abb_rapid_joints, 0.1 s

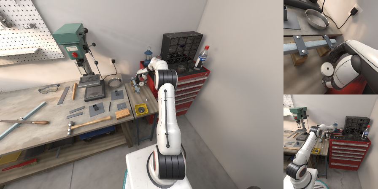R joints 18 49 63 22 60 -91, 811 -120 29, 0 0 -100, 81 59 0, 68, tips 21 22 177, 34 111 178, 9 111 178, -14 57 94, -31 56 84. Torso joints 466. Base. Head -18 45. Camera 20 131 684, 67 -21 -71, -30 -95 0
MoveAbsJ [18.1,49.1,62.7,22.4,60.0,-90.7], vmax, fine, tool0;
g_MoveTo 67.6;
Set_thumb [21.1,22.1,176.7];
Set_index [33.6,110.6,178.4];
Set_middle [8.8,111.4,178.3];
Set_ring [-14.2,57.0,93.7];
Set_little [-30.5,55.6,84.4];
Set_torso [465.5];
Set_base [0.0,0.0,0.0];
Set_head [-17.6,45.5];

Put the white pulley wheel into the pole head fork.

MoveAbsJ [18.1,49.4,62.9,22.8,59.4,-90.9], vmax, fine, tool0;
g_MoveTo 67.5;
Set_thumb [21.2,21.8,176.7];
Set_index [33.6,110.8,178.4];
Set_middle [8.7,111.5,178.2];
Set_ring [-14.2,57.0,94.3];
Set_little [-29.5,55.6,83.5];
Set_base [0.2,0.0,0.0];
Set_head [-17.8,45.5];
